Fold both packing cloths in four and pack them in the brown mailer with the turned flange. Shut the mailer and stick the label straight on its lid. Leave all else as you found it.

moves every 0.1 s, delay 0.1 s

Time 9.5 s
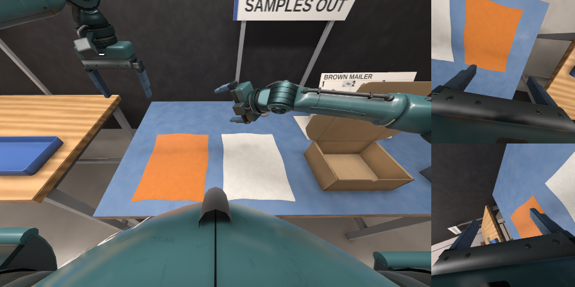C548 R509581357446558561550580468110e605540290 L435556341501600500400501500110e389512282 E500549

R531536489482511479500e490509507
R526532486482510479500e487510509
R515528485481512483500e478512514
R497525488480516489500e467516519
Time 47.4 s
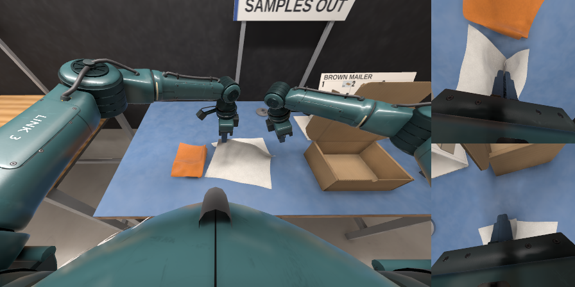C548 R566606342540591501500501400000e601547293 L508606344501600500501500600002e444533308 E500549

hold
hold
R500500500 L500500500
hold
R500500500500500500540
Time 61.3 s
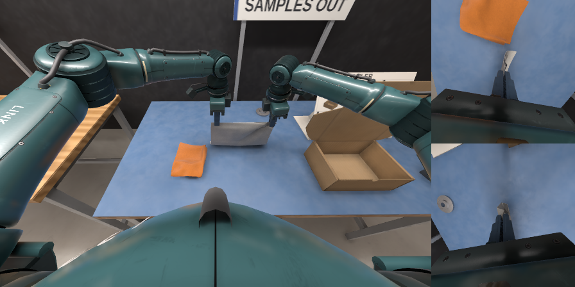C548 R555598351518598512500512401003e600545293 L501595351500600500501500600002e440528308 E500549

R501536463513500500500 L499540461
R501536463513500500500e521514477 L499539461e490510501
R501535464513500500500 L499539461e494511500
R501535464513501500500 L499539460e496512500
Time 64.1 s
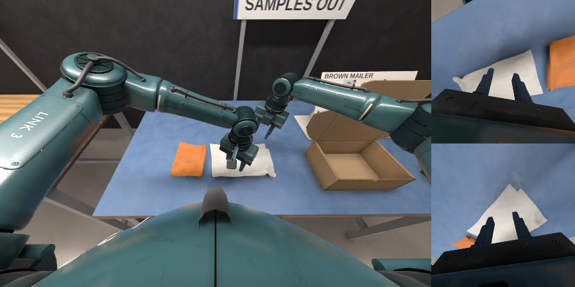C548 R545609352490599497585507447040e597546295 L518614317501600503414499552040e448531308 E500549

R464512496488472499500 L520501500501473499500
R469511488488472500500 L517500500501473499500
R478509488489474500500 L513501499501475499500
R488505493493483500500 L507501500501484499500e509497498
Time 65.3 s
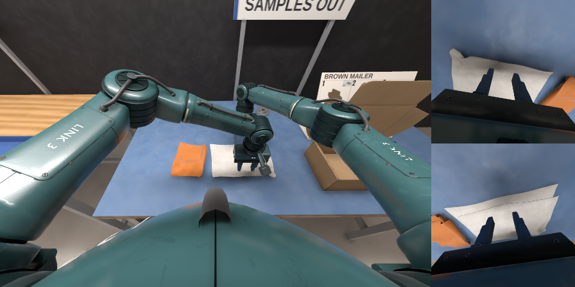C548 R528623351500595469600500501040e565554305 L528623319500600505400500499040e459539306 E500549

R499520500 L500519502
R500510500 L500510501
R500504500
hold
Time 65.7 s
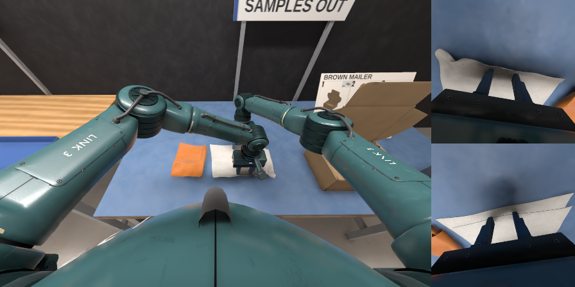C548 R527631351501595470600500502040e561559305 L528631320500600505400500498040e461544305 E500549

hold
R501504500499500500490 L500503500500500501490
hold
L499503500
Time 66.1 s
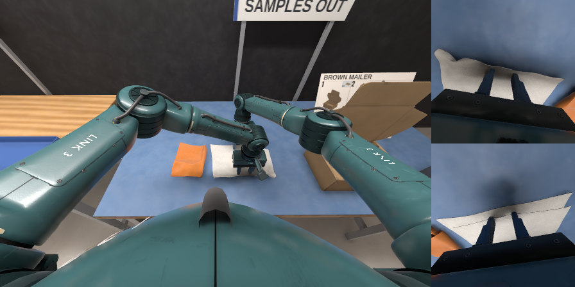C548 R527631352501595469600499501032e561559305 L529631320500600506400500498032e461544305 E500549

R499504499500500501497 L498503500500500500497
hold
hold
hold
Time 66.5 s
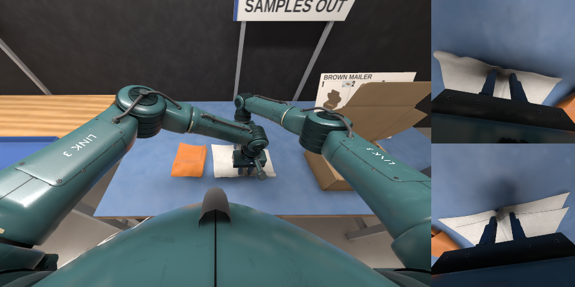C548 R527631352501595469600499501028e561559305 L528631320501600506400501498028e461544306 E500549

R499504499500500501490 L499503500499500501490
R499504499500500501490 L499503500499500501490
hold
R500504499499500500500
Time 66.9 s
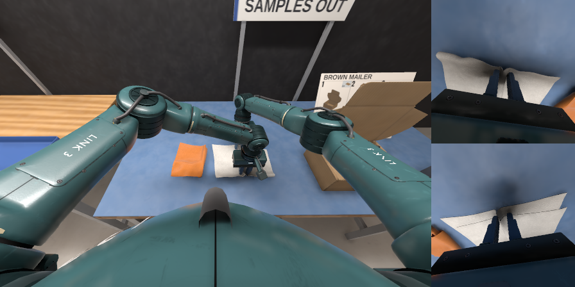C548 R527631352501595470600500502018e561559305 L528631320500600505400500498018e461545305 E500549

R500504499499500500491 L499503500500500500491
hold
hold
hold
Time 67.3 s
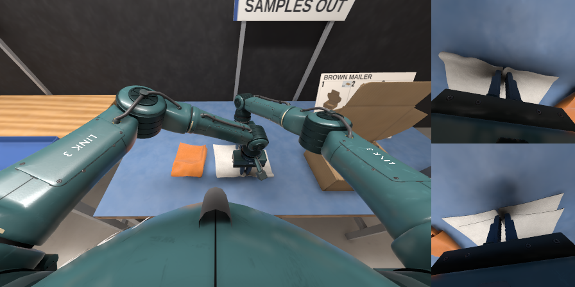C548 R527631352501595469600500502010e561559305 L528631320500600505400501498011e461545305 E500549

R500504499500500500495 L499503500500500501494
R500504499500500500495 L499503500500500501494
hold
hold
hold
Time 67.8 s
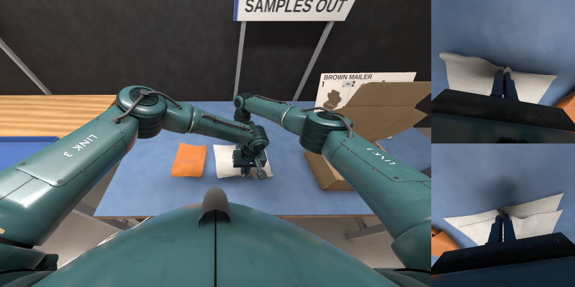C548 R527631351501595470600500502005e561559305 L528631320500600505400500498004e461544305 E500549

R502504500499500500490
hold
hold
hold
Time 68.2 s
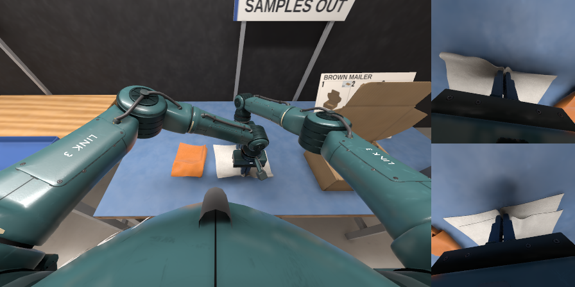C548 R527631352500595469600500502004e561559305 L528631320500600505400500498004e461544305 E500549

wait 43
R503491500 L501491500
R504477500 L503477500
R506460500 L506460500e498475502
R509450499e522474503 L509450500e501469501
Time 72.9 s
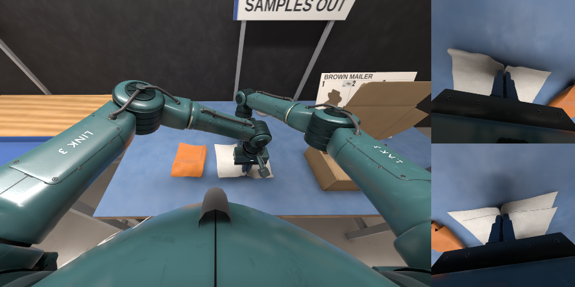C548 R528625351501595469600500502004e563557305 L529625320499600505400500498004e461542305 E500549

R516446500e524471501 L516448500500500500500
R522448500e524472499 L523450500
R527452500 L528453501
R528459500 L528459501
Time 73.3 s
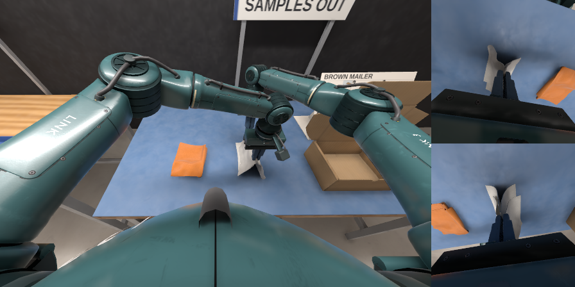C548 R535603351501595469600500501004e574545305 L536603320500600505400500498004e464530304 E500549

R513484500 L512485500
R492512500 L491514500
R474533500 L473534500
R466541500 L466540500e472511510
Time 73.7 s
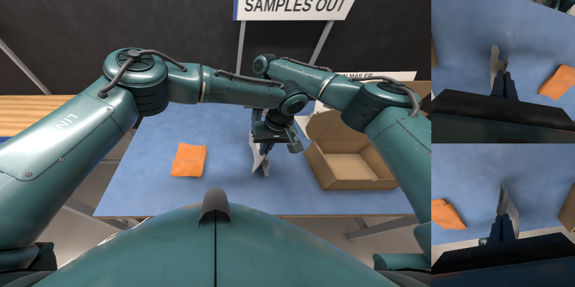C548 R537600351500595469600500501004e578542305 L538600320499600505400500498004e468528303 E500549

R463542499 L463541499
R461540499 L461540499
R460540500 L460540499
R460539500 L461538499
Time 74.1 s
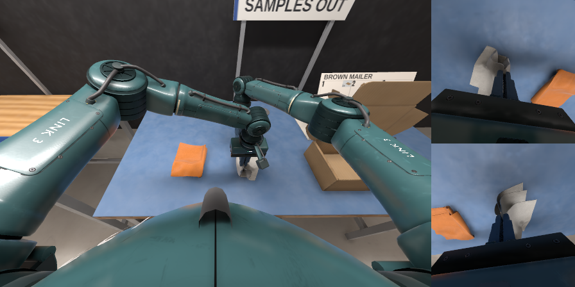C548 R522617351501595468600500502004e564551306 L523617320500600505400500498004e455534307 E500549

R468533499 L468532499e478510503
R476525499501500500522e464510495 L476524499500500500522
R488513500 L487512500
R495504500
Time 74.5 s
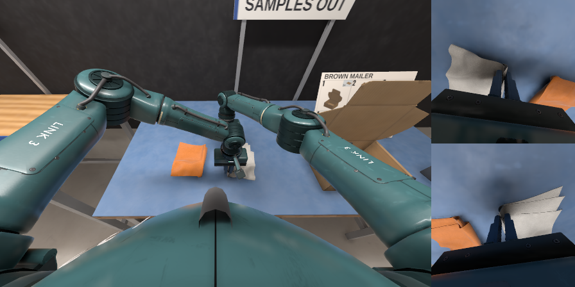C548 R510629351501595469600500502013e546558305 L511629320500600505400500498012e445538308 E500549

hold
R500498501500500500509 L501498500500500500509
R500485501 L500486500
R499472500500502500526 L499472500500502500526
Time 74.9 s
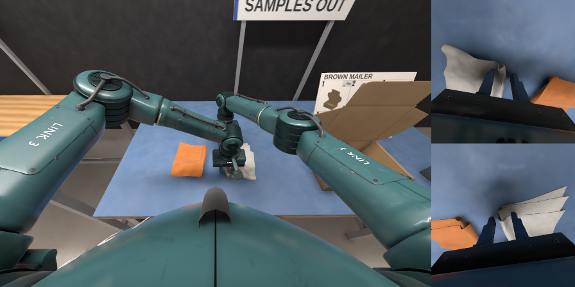C548 R509629351501595469600500502035e544558304 L510629319500600505400500498035e445539308 E500549

R501467499502511499500 L498466500500511501500
R502469496504521498500 L495469500500521502500
R505474492505526498500e545486503 L488474500500527502500
R507478486505527498500 L481479500500528502500
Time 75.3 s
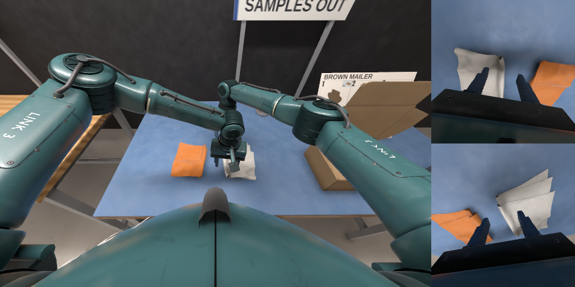C548 R510616350497596474598498482060e555552306 L509616320500600506402499518060e441532308 E500549

R510486480504527498500 L475487499500528502500
R511493477504528498500 L471495498500528503500
R513500475504528497500 L469500499500528503500e473492495
R513502475504527497500 L469503500500528502500
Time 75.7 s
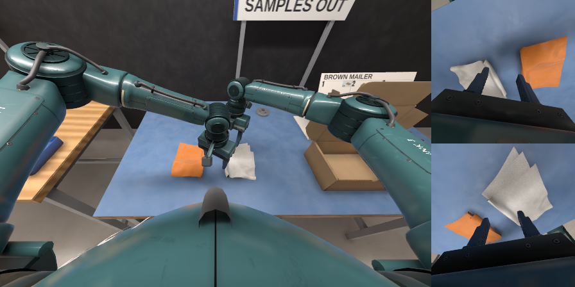C548 R514612342492598484584498445060e574549305 L498612319499600507417496556060e431527307 E500549

R513503475504527497500e531497489 L470504499500527502500
R514504475505527497500e529497488 L469504499500527502500
R514504475505527498500e526497488 L469503499500528502500
R514504476504527498500 L469504499500528502500
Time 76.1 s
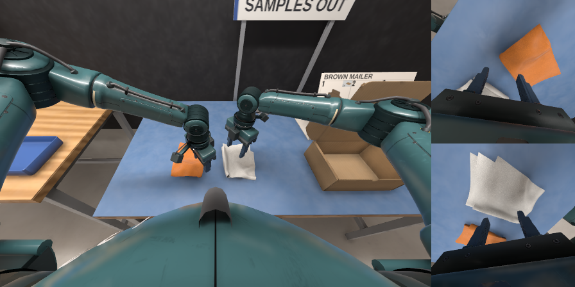C548 R520613331493600495557500418060e588548300 L485613319500600507445494583060e420525304 E500549

R514504476504528497500 L469504499501528503500
R514504476504527497500 L470504499501528503500
R513504480504527497500 L475503500500528502500
R510503486504526497500 L481502500500526502500
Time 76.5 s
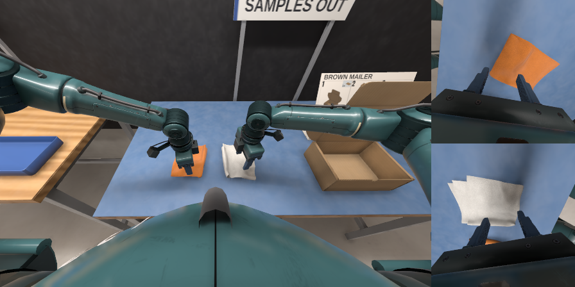C548 R526615321496600505521505402060e597548295 L472615319500600509483491598060e408525300 E500549

R505502493503517498500 L490501500500516501500
R502500497 L497500500500506501500
L500500500
R500500500
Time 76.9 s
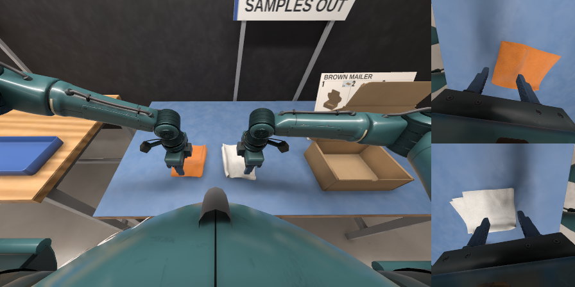C548 R528615318500600509501509400060e599549294 L469615319500600509503491600060e404525297 E500549

R499502500 L500502500500500500500
R495513498500503500500 L502513500500501500500e506504504
R491526496500507500500 L504525501
R489533495499508500500 L505531501500502500500
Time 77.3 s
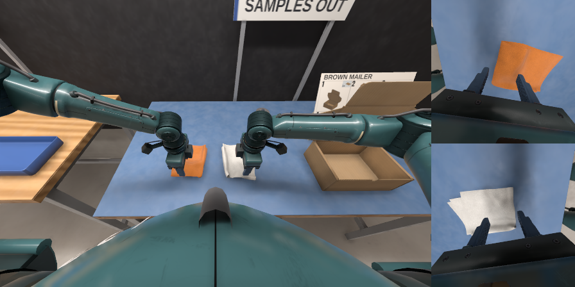C548 R526618318500600509499509400060e598550294 L469618319500600509504491600060e405526298 E500549

R490531496499508500500 L505530501
R494525497500505500500 L503525500
R498519499 L501518500
R500510500e499502500 L500510500
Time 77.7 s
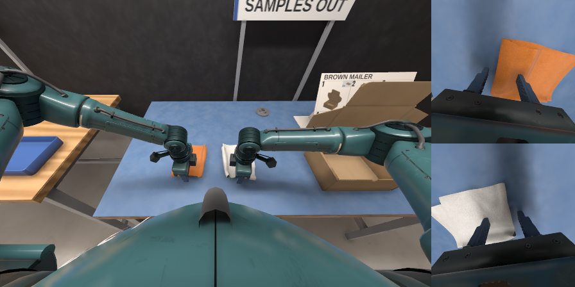C548 R523630316502600508490509401060e593558295 L471630319500600509505491599060e409533301 E500549

R500503501500500501490 L500504501500501500490
R500501502 L500502502
R500502505500500500480 L500502506501500500483
R500502506 L500502506
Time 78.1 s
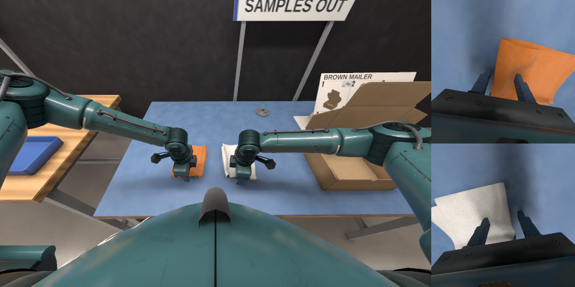C548 R523632317501600508490508401061e593558295 L471631320500600508506492599046e409535301 E500549

R501501508501500500469 L500502506500500500490
R501501509 L500502506500500500490
R501501508501500500474 L500502506500500500490
R500501507 L500502505499500500490
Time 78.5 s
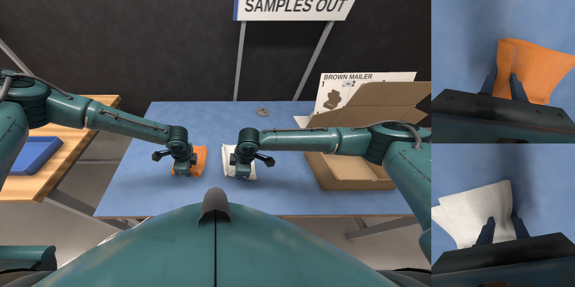C548 R523632319501600508490508401032e593558295 L471631322500600509506491599026e410535302 E500549

R500501505500500500490 L500503505499500500490
R501502505500500500490 L500503505500500500490
R501502506500500500491 L500503505500500500492
R501502506500500500494 L500504505499500500493
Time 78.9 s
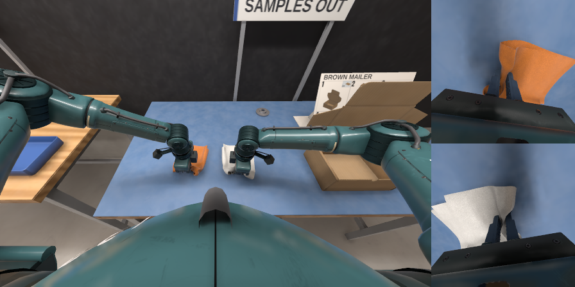C548 R523632322501600509490509401012e592558296 L471631325501600510506490599011e410535302 E500549

R501502506500500500494 L499505505499500500495
R501503504 L499505504499500500495
hold
hold
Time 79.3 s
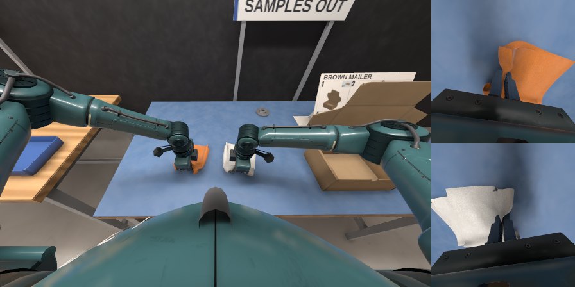C548 R523632323501600509490509401006e592558296 L471630326501600509506491599008e410535302 E500549

hold
R501493502 L499496501500500501507e501495500
R501482503 L499484503e500486499
R501470504500500500507 L500470504499500500507
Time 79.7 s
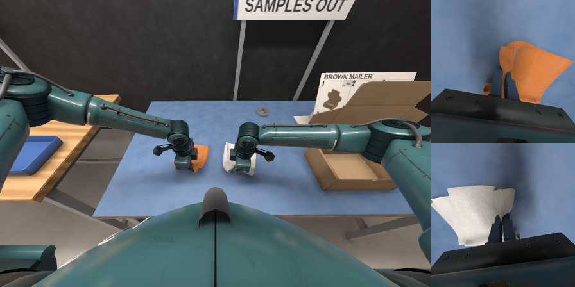C548 R524629324501600509490509401005e592557296 L471628326500600509506491599007e411534302 E500549

R500461503500500500500 L500457505
R500457503e503476503 L500454505500499500507
R500457504499501500500 L500454505
R501458505499506500500 L500454505500493500500
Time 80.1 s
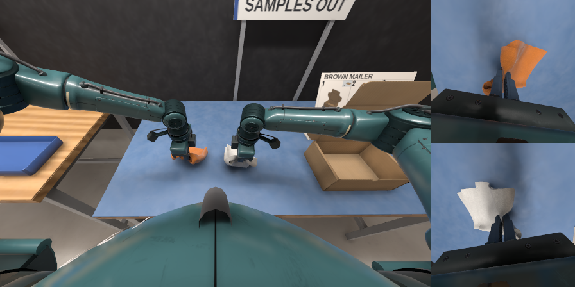C548 R524614325501600509489509401005e594550297 L471612328500600509505491599006e408525300 E500549

R502459504499513500500 L499455504499486499500e496477492
R504458502499523501500 L494455500499474499500e494475489
R506458499498532502500 L488457496498464499500e489476486
R510460495498537502500 L480461490498459498500e483479482
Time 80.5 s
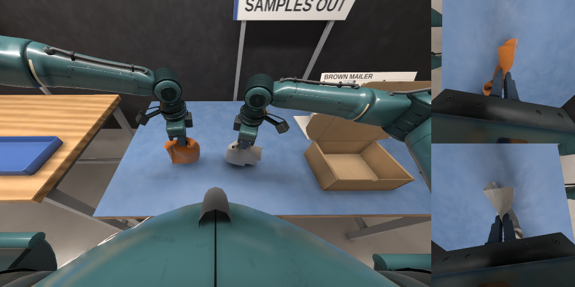C548 R525596327502600508465508406005e594542297 L470593329499600508478492597006e405515296 E500549

R514462491497537502500 L474466487498458498500e478482478
R518465486497537502500 L470470483498459498500e474486474
R521467484498538502500 L468472481498459499500e474488472
R523469483498538502500 L467473480498458499500e473490470
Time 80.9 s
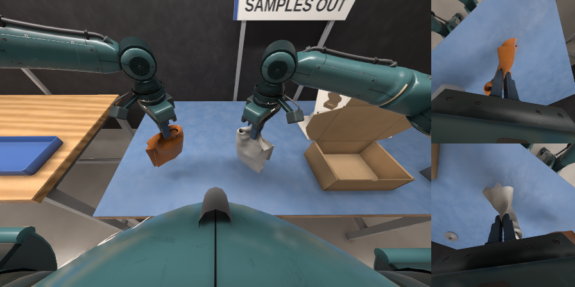C548 R531580322502600504422504438005e599535295 L459578323499600504427496568006e396508287 E500549

R523470482497538502500 L468475481498458499500e474493469
R519475485497537502500 L474479485498459498500e480495473
R514481489498535502500 L480485488498461498500e486497479
R508490494498522501500 L489492494499475499500
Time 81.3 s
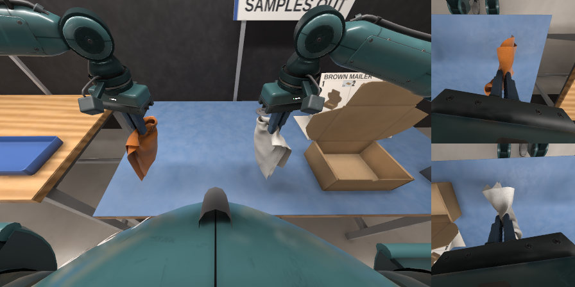C548 R540569316501600501401501487005e607530288 L447568316500600501401500515006e386505274 E500549

R503497498499509501500 L496497498
hold
R500501500500500500500
hold
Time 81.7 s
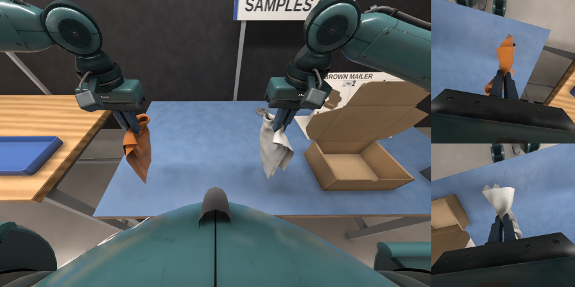C548 R541567315500600500400500501005e609529286 L445567315500600500400500500006e384504271 E500549

R499500500
hold
hold
hold
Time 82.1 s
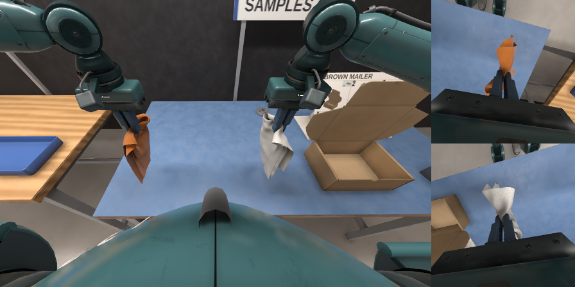C548 R541567315500600500400500500005e608528287 L445567315500600500400500501006e384504271 E500549

hold
hold
hold
hold
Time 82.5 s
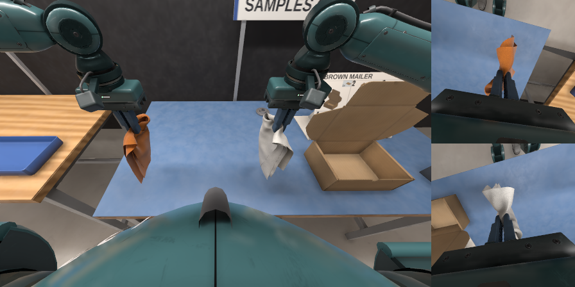C548 R541567315500600500400500500005e608528287 L445567315500600500400500501006e384504271 E500549

hold
hold
hold
hold
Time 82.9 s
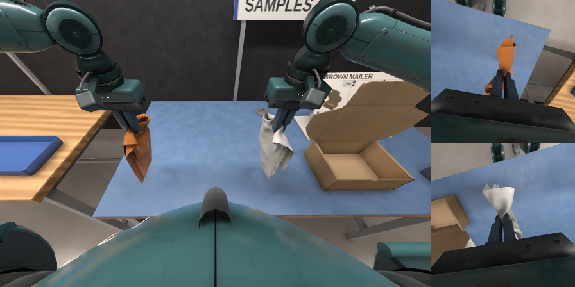C548 R541567315500600500400500500005e608528287 L445567315500600500400500501006e384504271 E500549

hold
hold
hold
hold
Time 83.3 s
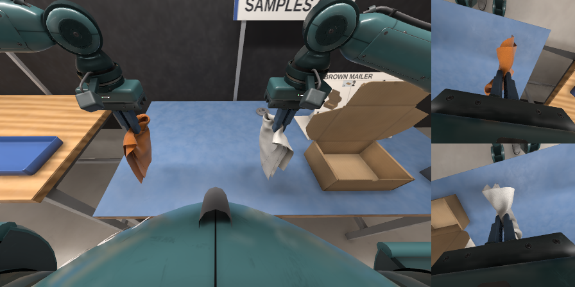C548 R541567315500600500400500500005e608528287 L445567315500600500400500501006e384504271 E500549

hold
hold
hold
hold
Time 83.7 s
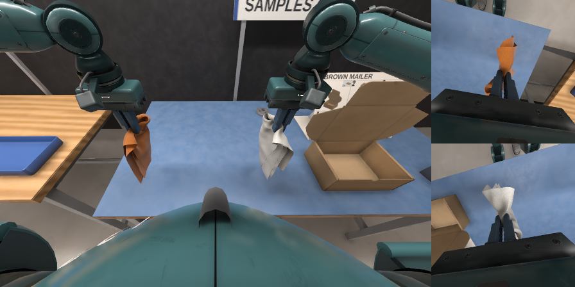C548 R541567315500600500400500500005e608528287 L445567315500600500400500501006e384504271 E500549

hold
hold
hold
hold
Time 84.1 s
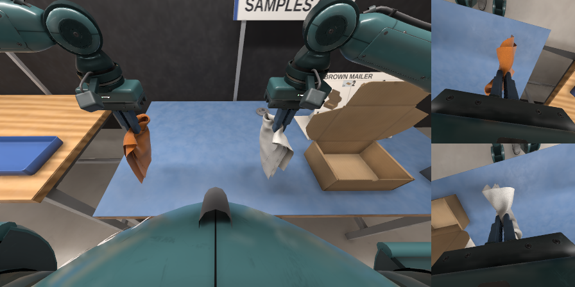C548 R541567315500600500400500500005e608528287 L445567315500600500400500501006e384504271 E500549

hold
hold
hold
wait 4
B499498500
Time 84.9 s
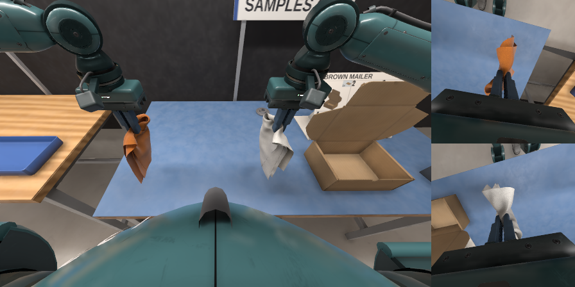C548 R541567315500600500400500500005e608528287 L445567315500600500400500501006e384504271 E500549

B498494500
B495489500
B493484500
B491480500
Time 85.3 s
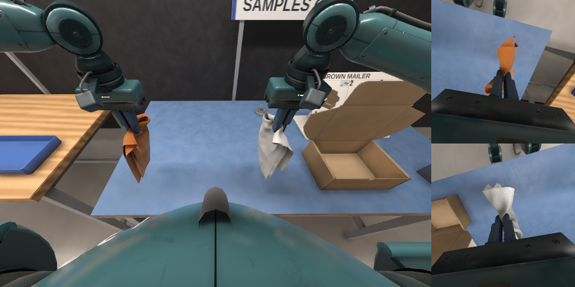C548 R541567315500600500400500500005e608528287 L445567315500600500400500501006e383504271 E500549

B490475500
B489472499
R501500500 B487469499
B486466500
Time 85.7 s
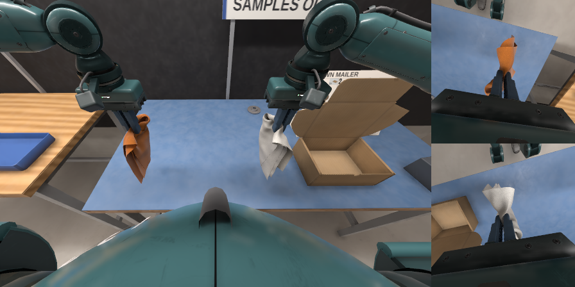C548 R541567315500600500400500500005e607528287 L445567315500600500400500501006e382504272 E500549

B485464500
B484462500
B484461499
B484461499
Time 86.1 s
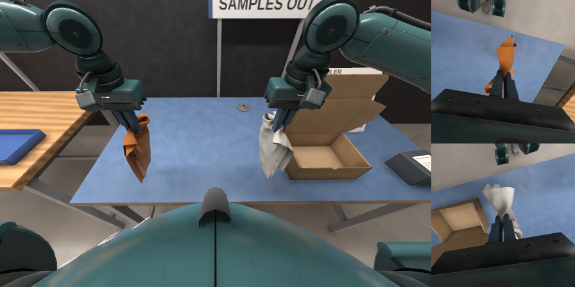C548 R541567315500600500400500500005e606528287 L445567315500600500400500501006e382504272 E500549

B484462499
B484463500
B485464500
B486466500
